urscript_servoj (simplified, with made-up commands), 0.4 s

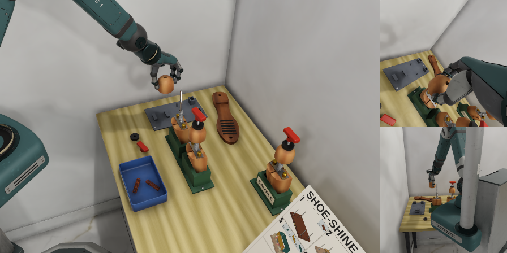R joints 22 24 119 0 0, 557 -184 1051, 0 0 -100, 93 -38 0, 48, tips 15 16 124, 21 79 125, 4 79 125. Torso joints 743. Base. Camera -188 -633 1687, 65 31 -69, 46 -89 4
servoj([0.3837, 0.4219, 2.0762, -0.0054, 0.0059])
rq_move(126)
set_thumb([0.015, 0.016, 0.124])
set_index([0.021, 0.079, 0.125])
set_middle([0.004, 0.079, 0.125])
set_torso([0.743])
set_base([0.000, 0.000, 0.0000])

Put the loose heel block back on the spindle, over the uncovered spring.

servoj([0.4744, 0.3904, 1.9761, 0.1268, 0.0012])
rq_move(166)
set_thumb([0.016, 0.029, 0.122])
set_index([0.020, 0.070, 0.124])
set_middle([0.004, 0.074, 0.124])
set_base([0.000, 0.000, 0.0001])
